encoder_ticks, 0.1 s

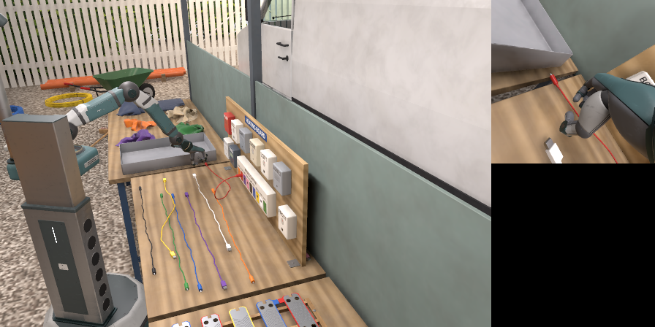R joints 43 63 86 -12 -6, 551 -449 50, 3 -12 -99, 78 -62 10, 15, tips 18 26 106, 17 68 108, 7 43 74. Torso joints 707. Base. Camera -1431 -1187 964, 89 21 -40, 21 -98 -4
2542,2764,3032,1906,1975,15,18,26,106,17,68,108,7,43,74,707,0,0,2048

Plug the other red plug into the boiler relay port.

2541,2788,2993,1909,2081,15,18,26,106,17,67,108,7,43,74,707,0,0,2048
